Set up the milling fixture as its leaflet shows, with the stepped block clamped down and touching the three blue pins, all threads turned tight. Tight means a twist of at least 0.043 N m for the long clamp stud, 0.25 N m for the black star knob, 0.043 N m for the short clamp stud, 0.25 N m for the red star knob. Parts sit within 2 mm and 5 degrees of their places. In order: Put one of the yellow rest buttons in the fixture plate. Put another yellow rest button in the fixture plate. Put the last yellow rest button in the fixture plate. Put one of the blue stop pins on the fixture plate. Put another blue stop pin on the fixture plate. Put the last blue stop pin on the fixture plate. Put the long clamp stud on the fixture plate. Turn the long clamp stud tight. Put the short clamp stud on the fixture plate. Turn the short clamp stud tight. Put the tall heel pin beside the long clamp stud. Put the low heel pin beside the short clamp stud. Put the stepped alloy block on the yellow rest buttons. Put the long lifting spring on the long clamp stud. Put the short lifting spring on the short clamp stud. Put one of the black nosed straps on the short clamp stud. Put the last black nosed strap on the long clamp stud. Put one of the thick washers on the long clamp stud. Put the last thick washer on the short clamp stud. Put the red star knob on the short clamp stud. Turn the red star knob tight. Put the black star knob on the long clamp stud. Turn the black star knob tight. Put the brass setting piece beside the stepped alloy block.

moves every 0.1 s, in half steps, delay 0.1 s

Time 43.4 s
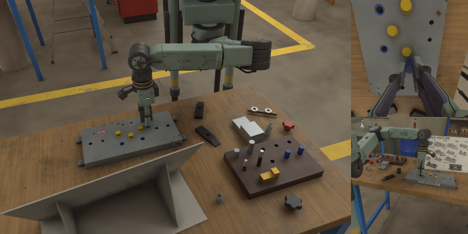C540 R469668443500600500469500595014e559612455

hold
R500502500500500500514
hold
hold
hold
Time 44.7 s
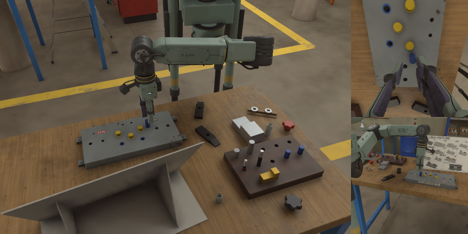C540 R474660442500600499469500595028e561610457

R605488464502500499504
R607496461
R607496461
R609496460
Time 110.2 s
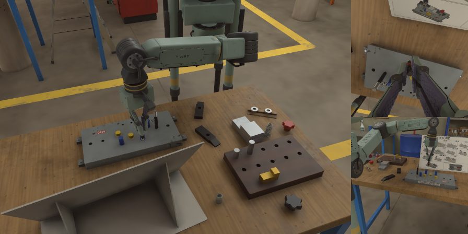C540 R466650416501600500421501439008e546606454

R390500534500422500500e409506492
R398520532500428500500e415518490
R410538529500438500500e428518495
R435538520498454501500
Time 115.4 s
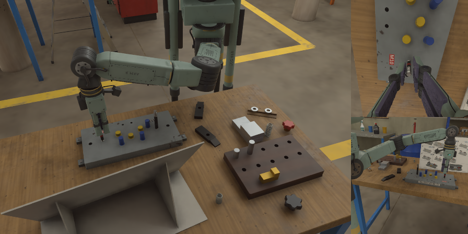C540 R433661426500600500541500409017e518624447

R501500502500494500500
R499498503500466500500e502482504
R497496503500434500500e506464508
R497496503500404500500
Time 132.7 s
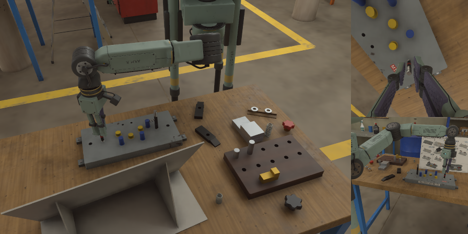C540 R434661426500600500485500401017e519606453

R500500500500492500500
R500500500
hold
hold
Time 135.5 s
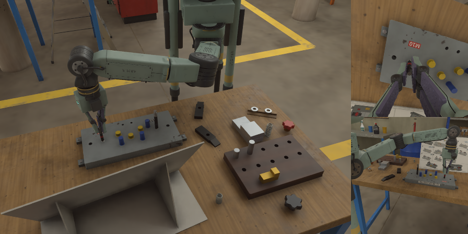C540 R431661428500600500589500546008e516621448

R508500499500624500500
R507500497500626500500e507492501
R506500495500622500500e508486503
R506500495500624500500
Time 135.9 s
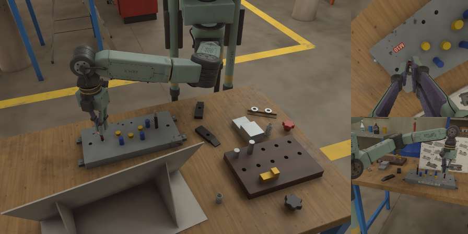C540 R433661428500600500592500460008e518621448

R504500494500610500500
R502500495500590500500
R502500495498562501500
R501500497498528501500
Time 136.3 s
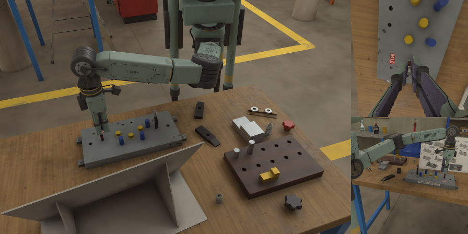C540 R433661427500600501542501409008e518622448

hold
hold
R499500498500498500510
R499500498500498500509
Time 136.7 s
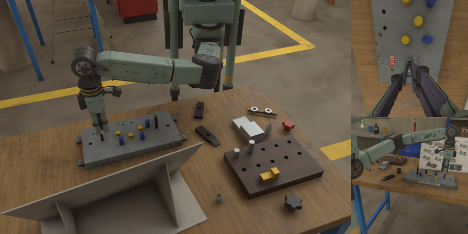C540 R433661427500600500535500406008e519622448

hold
hold
R501500502500494500500
R499500503500468500500
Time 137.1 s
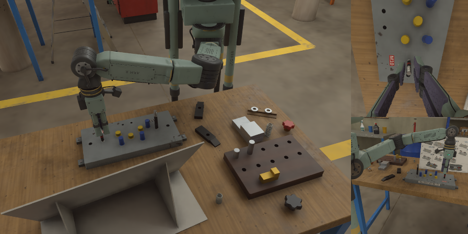C540 R433661426500600500536500407017e518622448

R497498503500436500500
R495498504500406500500
R495498504500388500500
R495500504500384500500
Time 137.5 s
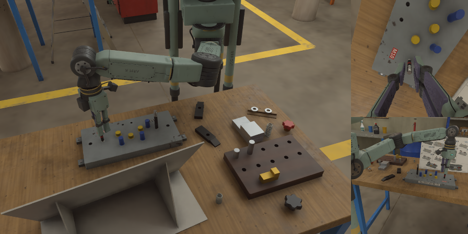C540 R433661427500600500577500436017e518621448

R495500502500384500500
R495500502500382500500
R494500501500382500500
R495500498500382500500
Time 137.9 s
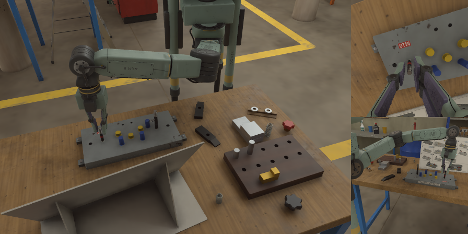C540 R432661428500600500599500514017e518617449

R494500496500380500500
R496500495500380500500
R496500495500380500500
R498500495500382500500
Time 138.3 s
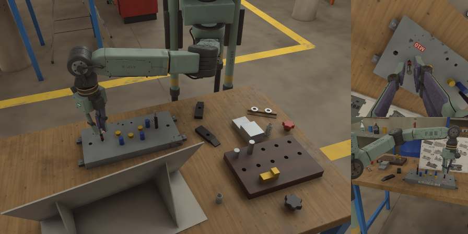C540 R431661427500600500555500584017e517614450

R498500495500382500500
R499500492500382500500
R499498494500384500500
R502500495500402500500
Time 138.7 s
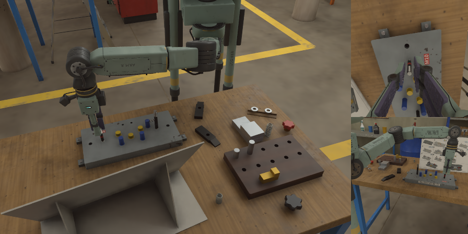C540 R430661426500600500474500597017e516611452

R503500497498426501483e505504498
R503500497498458501500
R502500499500484500500
hold
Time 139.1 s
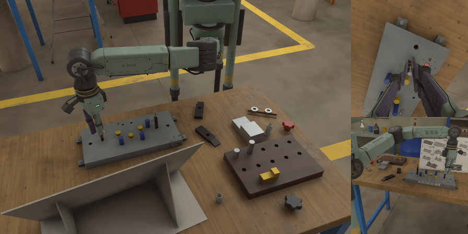C540 R431661425500600500435500576010e516610452

hold
hold
R500498500500506500500
R499498503500534500500
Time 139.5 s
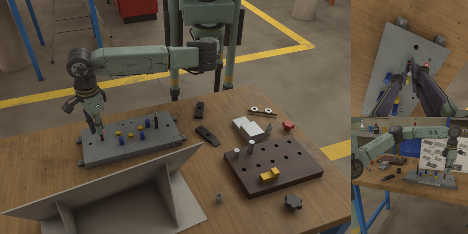C540 R431661425500600500435500576008e516610452

R499498503500568500500
R498500505500598500500
R501500506500614500500
R501500506500620500500
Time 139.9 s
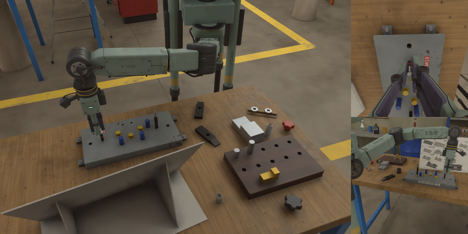C540 R430661426500600500482500598008e516612451

R502500505502620499500
R504500505502622499500
R506500504500624500500
R506500504500622500500
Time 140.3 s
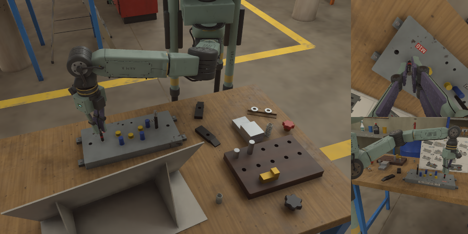C540 R431661427500600500564500577008e516616450

R507500501500622500500
R506500499500624500500
R506500499500626500500
R506500499500624500500
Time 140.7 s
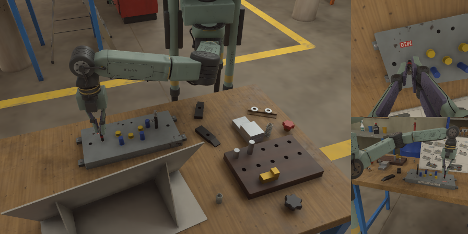C540 R432661427500600500600500501008e518619448

R506500499500620500500
R505500498499604498500
R505500498499582498500
R503500497500560500500
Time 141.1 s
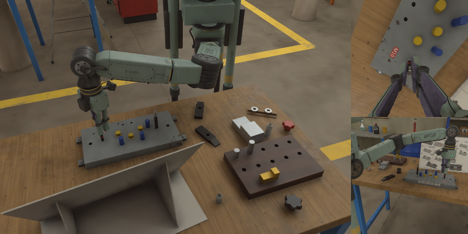C540 R433661427500600500572500430008e518622448

R503500497500548500500
R501500497500538500500
R501500497500530500500
R501500497500522500500
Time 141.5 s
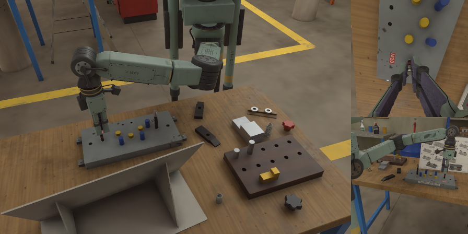C540 R433661427500600500546500411008e518623447

R502500499500516500500
R502500499499510498500
hold
R502500499500500500500
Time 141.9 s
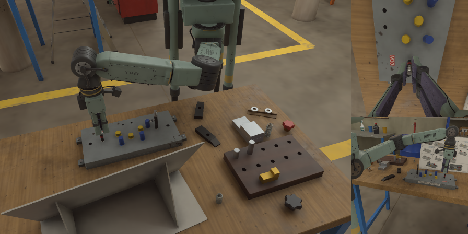C540 R433661427500600500536500407008e518623447

hold
R502500499500498500514
hold
hold
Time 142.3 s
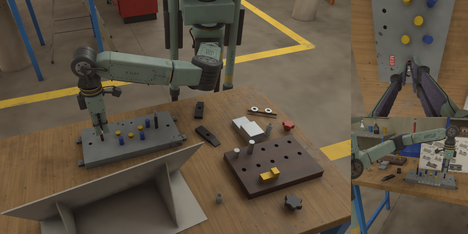C540 R433661426500600500536500407012e518623447

hold
R498496501
R500476500
R506458499500496500500
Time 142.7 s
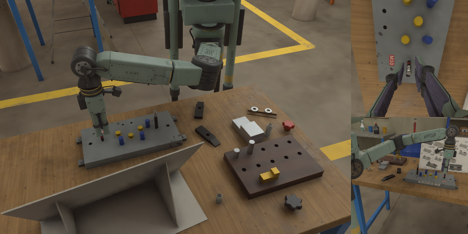C540 R433660426500600500537500407022e518623447

R540452496500472500500
R576462488500446500500e571468503
R602480483500426500500e599462506
R613496483500418500512e610470510
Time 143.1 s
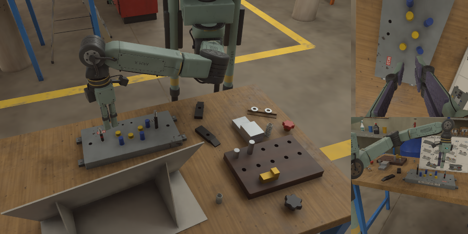C540 R444652425500600500559500419022e524618448

R615504484502416499500
R617504483502414499500
R615502482502414499500
R615502482502416499500
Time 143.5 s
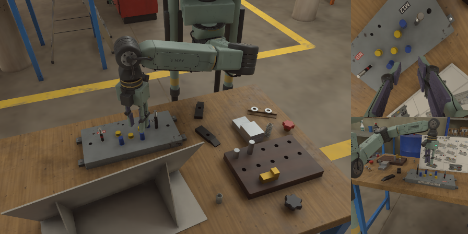C540 R467652422500600500595500467034e547614451

R615504482502416499500
R615504482500416500500
R617504483499414498500
R615504484502416499500
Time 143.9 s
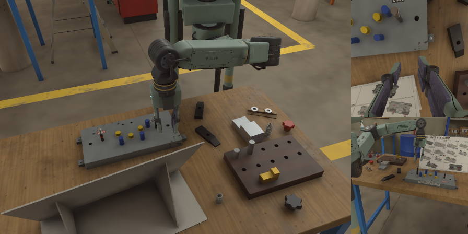C540 R491653418499600500596501528034e567612459

R613504483502416499500
R617504483502414499500
R617504483499414498500e559482559
R615504482499416498500e552482558
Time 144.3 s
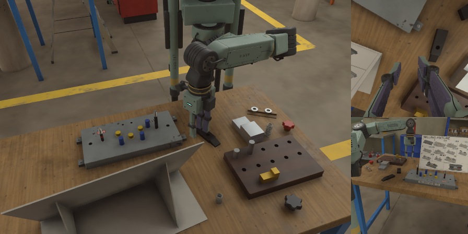C540 R515654415499600500563500578034e583610470

R616504481500414500500e544482555
R617502483502414499500e542494549
R611504483502420499500e540518535
R605504484499424498500e535520530
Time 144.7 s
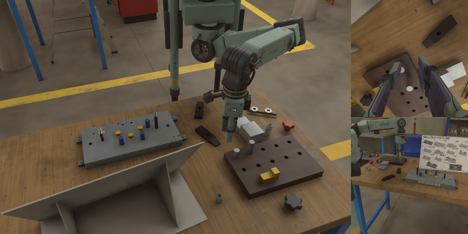C540 R539655412500600500507500600034e592607481

R578504489499442498500
R554502493499460498500
R524500496500480500500
hold
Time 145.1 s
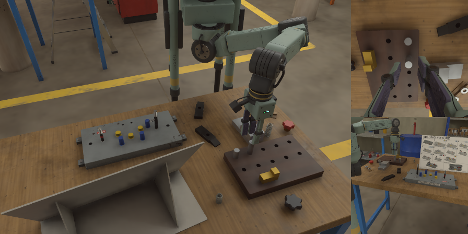C540 R554655410500600500469500595034e598609487

R500500500
hold
R500504500
R500518500
R500532500
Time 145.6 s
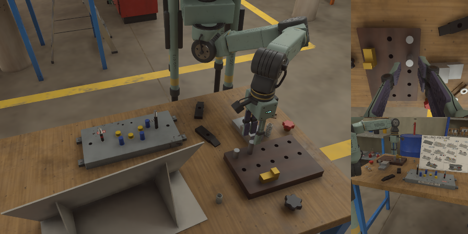C540 R554655409500600500468500595034e598609487

R500538500
R500536500
R500520500
hold
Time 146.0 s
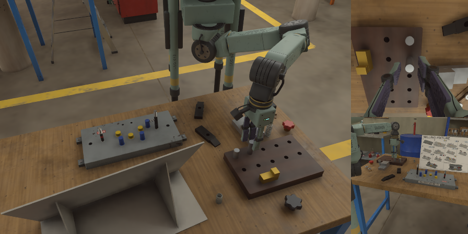C540 R554662409500600500469500595034e599612487

R500500500
R500500500500500500473
hold
hold
hold
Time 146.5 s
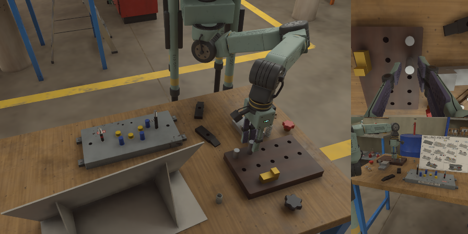C540 R555663409500600500469500595030e600613487

hold
hold
hold
hold
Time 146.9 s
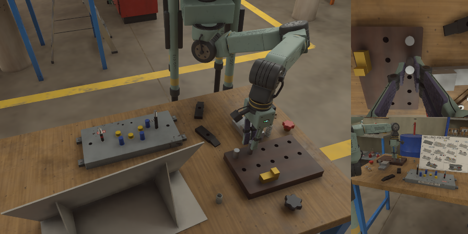C540 R555663409500600500469500595016e600613487

hold
hold
R498476501
R493454503
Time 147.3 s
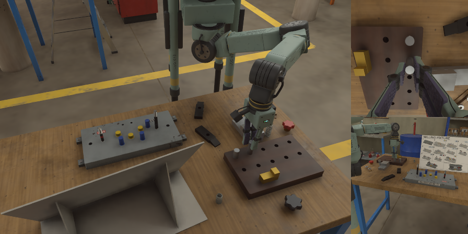C540 R555663409500600500469500595016e600613487

R464446518
R432456535
R407478548
R397494554e487504480
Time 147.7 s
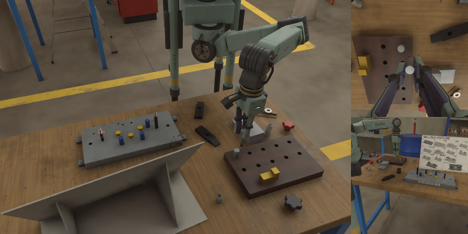C540 R545653414500600500469500595016e597608487

R395502555e485512472
R395504555e478500470
R394504556e469490470
R393504559e465510456
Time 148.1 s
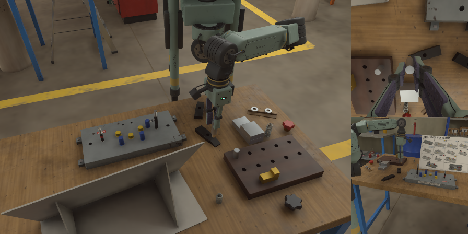C540 R524654425500600500469500595016e594607482

R394504556e458512451
R395504555
R399504554e446500452
R403504552e443514446
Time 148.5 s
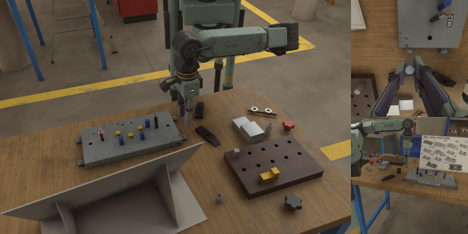C540 R502655437501600500469500595016e585607474

R427504537e453514458
R450502526e466500478
R477502512
R493500503
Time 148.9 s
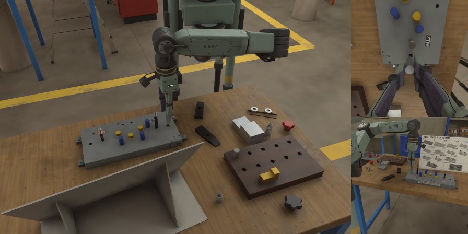C540 R488656444500600500469500595016e575608465

hold
R500498500
R500500500
R500508500
R499518503
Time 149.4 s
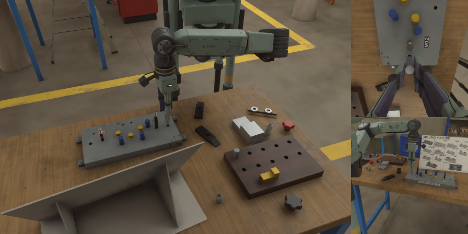C540 R488656444500600500469500595016e575608465

R499522503
R500520500
R502522499
R500524500
